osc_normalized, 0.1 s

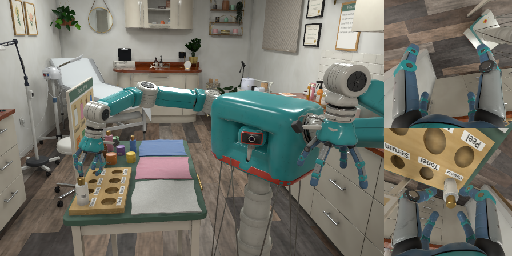R 658 -280 964, 22 -5 -97, 80 58 15, 60, tips 0 -37 123, 37 0 123, 0 37 123, -37 0 123. L 374 443 1135, 0 -1 -100, 0 -100 1, 126, tips 0 73 123, 73 0 123, 0 -73 123, -73 0 123. Base. Camera 1033 704 1426, -64 -72 -29, -75 66 2

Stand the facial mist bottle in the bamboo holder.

[-0.096, -0.030, 0.030, -0.006, -0.012, -0.024, 0.14, 0.000, 0.000, 0.000, 0.000, 0.000, 0.000, 0.000, 0.000, 0.000, 0.000, 0.000, 0.000, 0.000, 0.000, 0.000, 0.000, 0.000, 0.000, -1.00, 0.000, 0.000, 0.000, 0.000, 0.000, 0.000, 0.000, 0.000, 0.000, 0.000, 0.000, 0.000, 0.000, 0.000, 0.000]
